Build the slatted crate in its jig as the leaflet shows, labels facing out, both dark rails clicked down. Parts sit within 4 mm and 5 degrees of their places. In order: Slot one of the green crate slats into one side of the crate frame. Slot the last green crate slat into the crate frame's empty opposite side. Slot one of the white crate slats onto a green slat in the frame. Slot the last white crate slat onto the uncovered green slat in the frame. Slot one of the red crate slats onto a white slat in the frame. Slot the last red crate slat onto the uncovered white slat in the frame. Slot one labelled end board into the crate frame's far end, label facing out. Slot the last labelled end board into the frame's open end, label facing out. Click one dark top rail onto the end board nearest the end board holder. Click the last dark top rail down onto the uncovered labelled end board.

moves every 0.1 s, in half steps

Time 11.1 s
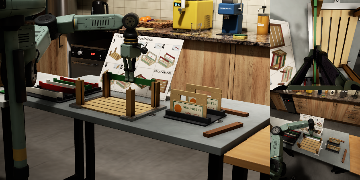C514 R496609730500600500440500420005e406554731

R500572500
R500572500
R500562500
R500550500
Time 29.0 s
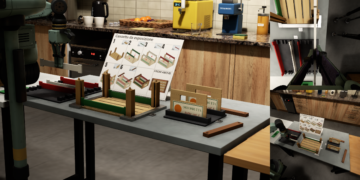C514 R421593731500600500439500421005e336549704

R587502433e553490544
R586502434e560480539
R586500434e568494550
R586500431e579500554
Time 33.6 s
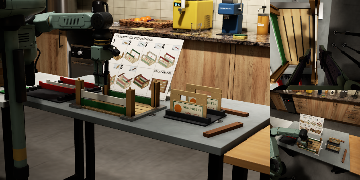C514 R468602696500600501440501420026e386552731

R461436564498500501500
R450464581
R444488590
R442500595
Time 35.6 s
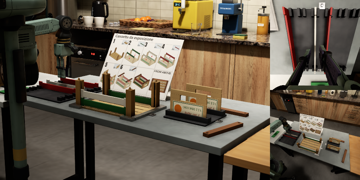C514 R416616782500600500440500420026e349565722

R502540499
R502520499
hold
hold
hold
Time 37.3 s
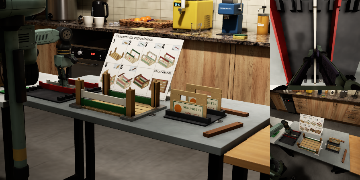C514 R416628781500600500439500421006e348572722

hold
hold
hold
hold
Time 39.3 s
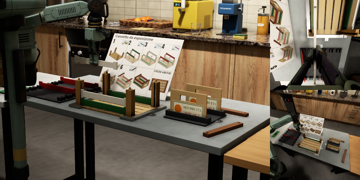C514 R458593755500600500439500421005e374550727

R592500442
R593500441
R592500442
R590500443
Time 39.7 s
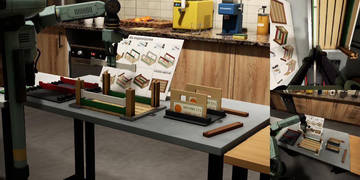C514 R478593742500600500439500420005e391548729

R587500446
R572504455500500497500
R557508465
R532516479
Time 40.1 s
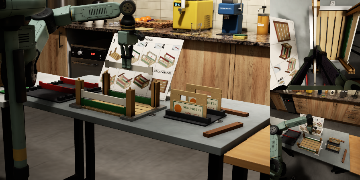C514 R495594732500600500439500420005e405547729

R513520490
R503514498
hold
hold
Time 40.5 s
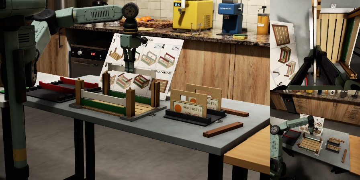C514 R496597730501600500439501421005e407548729

hold
R500510500
R500520500498498501500
R500522500
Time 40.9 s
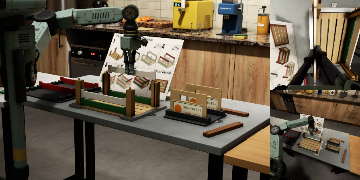C514 R496600730500600500440500420005e407549729

R500520500
R500522500
R500528500
R500546500
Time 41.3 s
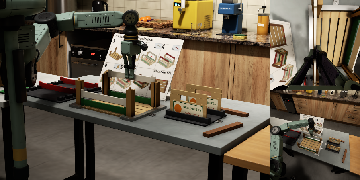C514 R496606730500600500440500420005e406552730

R500560500
R500556500
R500548500
R500532500
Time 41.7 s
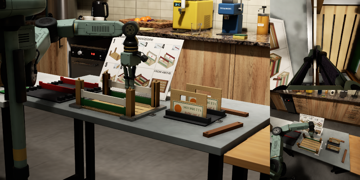C514 R497617730500600500440500420005e406557732

R500520500
R500510500
hold
hold
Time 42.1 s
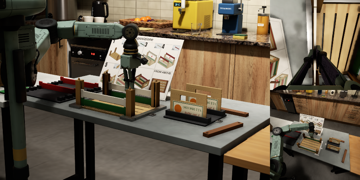C514 R496619730500600500440500420005e406558733

R500500500500500500510
hold
hold
hold
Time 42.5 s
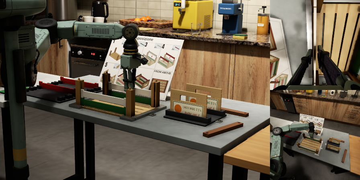C514 R496619730500600500440500420016e406558733

hold
hold
R500478500500500500510
R500452500
R498428504
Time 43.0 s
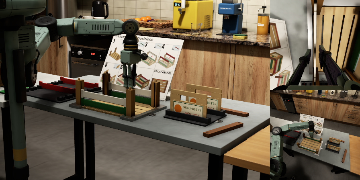C514 R496612730500600500440500420026e406556732

R490414510
R472420530
R455434549
R439462564
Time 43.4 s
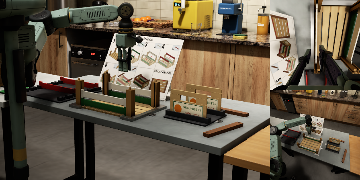C514 R489596738501600500440500420026e402549730

R429484575
R426498580
R429502577
R427502579
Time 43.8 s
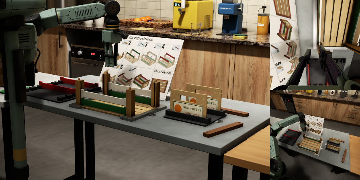C514 R473595755501600499440500420026e389551730

R427500576
R427500576
R429500577
R429500577
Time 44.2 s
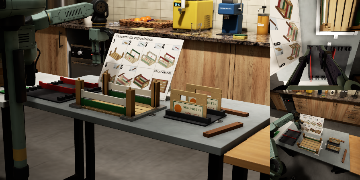C514 R457595772501600499440500420026e380553730

R427500576
R426500577
R427502579
R430512576
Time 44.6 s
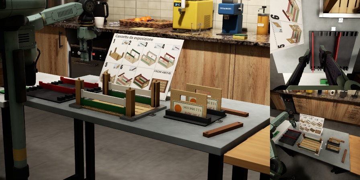C514 R441596789501600499440500420026e376555730

R434528571
R447556555
R463580540
R482586522503502500500
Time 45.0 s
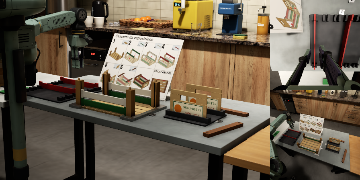C514 R430609800500600499440500420026e374562732

R493578508
R500554500
R500536500
R500516500
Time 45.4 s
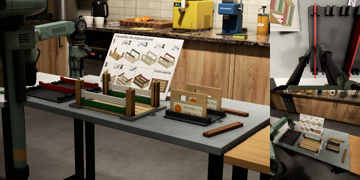C514 R430620801500600500439500421026e372568732

hold
hold
hold
R502518499
R502536499
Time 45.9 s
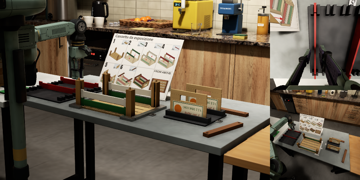C514 R430622800500600500439500420026e371569732

R500538500498498501500
R500530500
R502516499500500500500
hold
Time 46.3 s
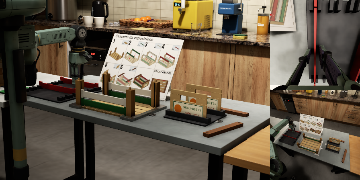C514 R430628800500600500440500420026e371572733

hold
R500500500500500500474
hold
hold
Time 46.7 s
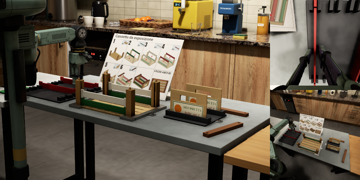C514 R430628800500600500440500420019e371572733

hold
hold
hold
hold
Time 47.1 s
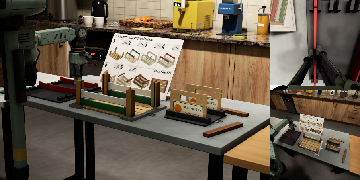C514 R430628800500600500440500420005e371572733

hold
hold
hold
R500476500
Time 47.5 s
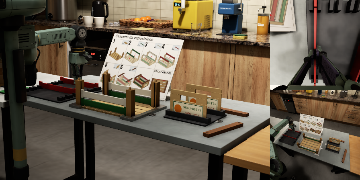C514 R430628800500600500440500420005e371572733

R500450500
R503424498
R506406495
R515400483
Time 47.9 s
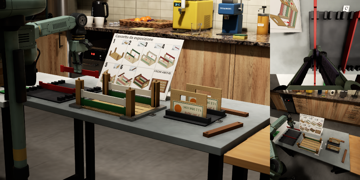C514 R431610799500600500440500420005e373565732

R529402469
R545420451
R560444437
R568468428
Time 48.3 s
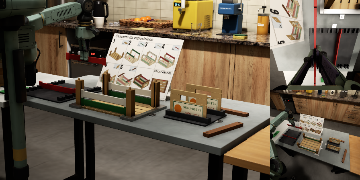C514 R440595790500600500440500420005e376555730

R571486423e512478496
R574496420
R576500422
R577500420
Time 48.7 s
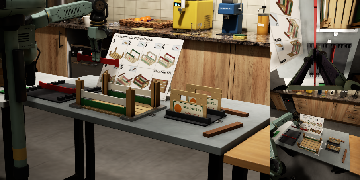C514 R459593770500600500440500420005e380552729

R576500419
R573500421
R576500422
R576500422
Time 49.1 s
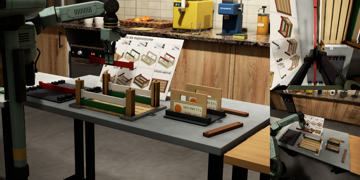C514 R475593753499600500440500420005e388549730

R576500419
R574500420
R571502425
R561504436
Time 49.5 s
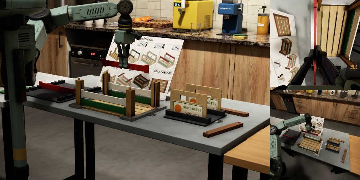C514 R491593736499600500440499420005e401547729

R547508453
R528514470
R511520488
R503514498
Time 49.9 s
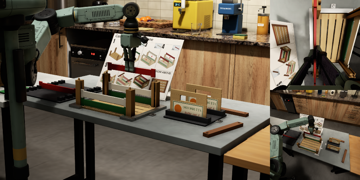C514 R496597730500600500440500420005e407548729

hold
hold
R500510500502500499500
R502520499
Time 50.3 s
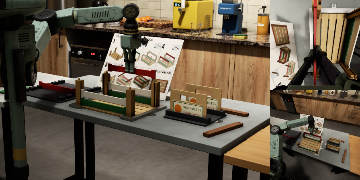C514 R497598730500600500440500420005e407549729

R502522499
R500518500
R499520498
R500524500
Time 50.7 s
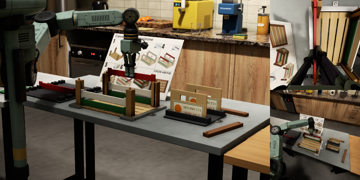C514 R497603730500600500440500420005e407551730

R500530500
R500534500
R500530500
R500520500
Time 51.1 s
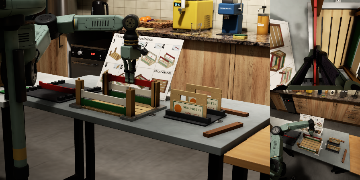C514 R497610730500600500440500420005e406553731

R500510500
hold
hold
R500502500500500500510
hold
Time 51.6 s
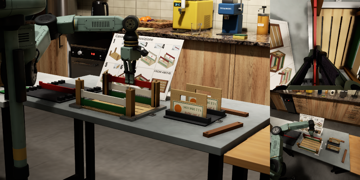C514 R497610730500600501440500420005e406554731

hold
hold
hold
hold
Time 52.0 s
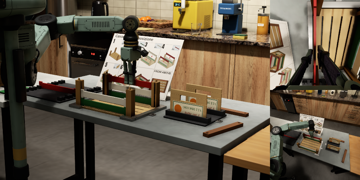C514 R497610730500600500440500420016e406554731

R500476500500500500510
R497450502
R479432509
R458432518
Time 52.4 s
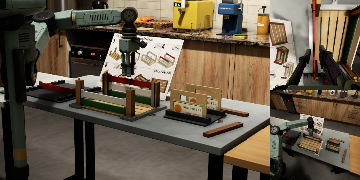C514 R494599731500600501440501420026e405550730

R432454534
R410482544
R402498547
R402500547
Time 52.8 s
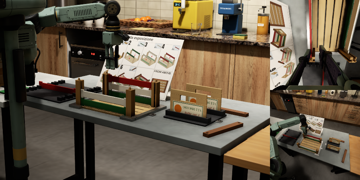C514 R474595741501600501440501420026e388548729

R401502546
R399500547e417506482
R402500547e423506480
R402500547e427510479
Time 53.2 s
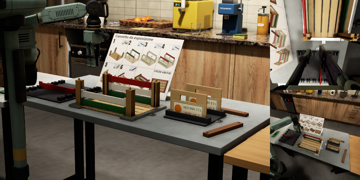C514 R452595751501600501440501420026e369550726

R399500547
R399502547
R404500546
R402502547
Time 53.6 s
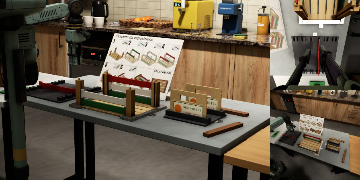C514 R430595762501600501440501420026e354554721

R401508549
R407522544
R423550535
R443574528
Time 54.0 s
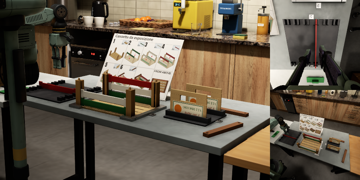C514 R411603770501600500440501420026e343560715

R467586516
R487584506
R498562501
R500538500
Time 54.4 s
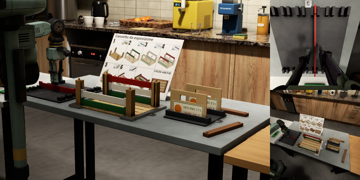C514 R408619772500600500440501420026e339568715

R500518500
hold
hold
R502518499
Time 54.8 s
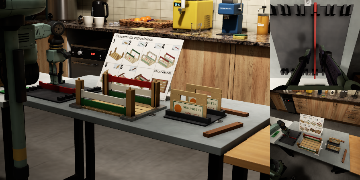C514 R408620772500600501440501420026e339569715

R503536498498502501500
R503538498
R502530499
R500516500
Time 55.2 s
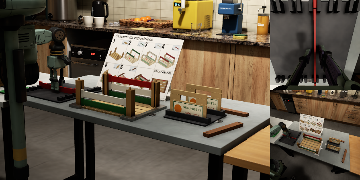C514 R409628772500600500439500421026e339573716

hold
hold
R502500499500500500474
hold
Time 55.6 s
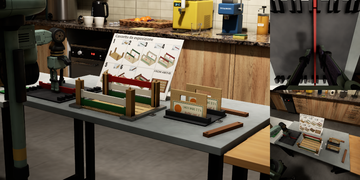C514 R409628771500600500439500421021e338573716

R500500500
hold
hold
hold
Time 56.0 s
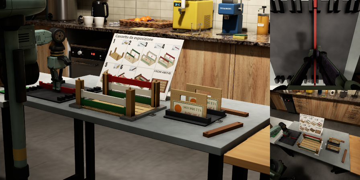C514 R409628772500600500439500421005e338573716

hold
hold
hold
hold
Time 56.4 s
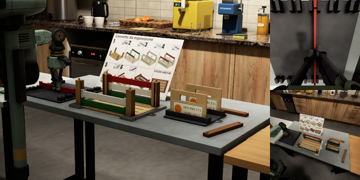C514 R409628772500600500439500421005e338573716

R500478500
R500454500
R502430499
R505414496
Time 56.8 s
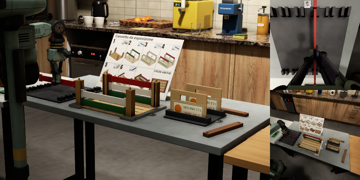C514 R409616771500600500439500421005e339568715

R510406487
R520408474500498500500
R535418457
R545436441
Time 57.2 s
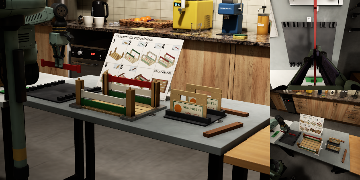C514 R415598764500600501440500420005e342558714

R554458429
R560478424
R563492419
R565498418
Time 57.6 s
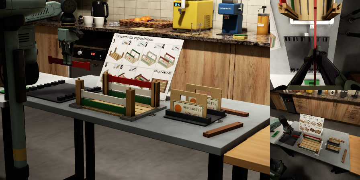C514 R428593747500600501440500420005e345552714

R565502418
R563502419
R563500419e536474510
R565500418e546490522
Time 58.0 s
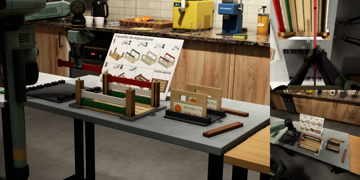C514 R442593729499600501440500420005e353547717

R565500418e555504533
R565502418
R565502418e566496529
R565500418e575506533
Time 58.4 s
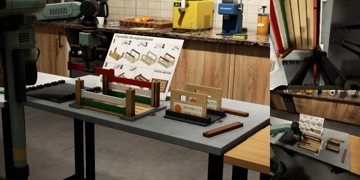C514 R454593713499600501440500420005e366546723

R561500423e577500526
R557502427e581508525
R547506440e569510519
R533510458
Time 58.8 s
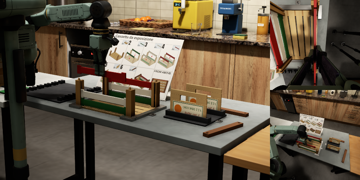C514 R467594696499600500440500420005e383547728

R518514478
R508518491
R503512498
R500504500
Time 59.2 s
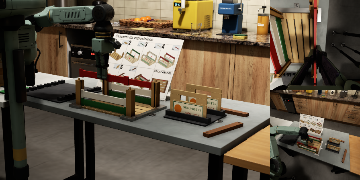C514 R469597694500600500440500420005e387547729

hold
hold
R498510501
R498520501
R500522500
